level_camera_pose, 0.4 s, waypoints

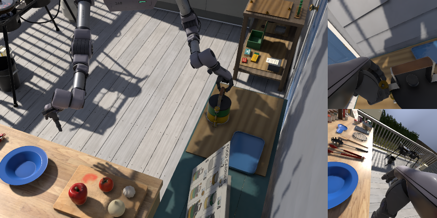R -506 1239 1134, -1 99 -13, -64 9 76, 96, tips 15 -12 123, 26 105 124, 5 106 125, -16 106 122, -40 102 103. L 343 1346 1491, 0 99 -17, -100 0 3, 20, tips 16 -30 124, 22 -65 125, 5 -66 124, -11 -40 61, -27 -38 56. Base. Camera 1500, 0 71 70, 100 -1 0
R373810533499599487436509576096t500500500i500500500m500500500r500500500l500500500 L586836623500599483400500503020t500500500i500500500m500500500r500500500l500500500 B500500500

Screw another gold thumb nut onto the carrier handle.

R374810534 L586837623485598490444500583005t500487496i500505498m500506498r500500497l500499497
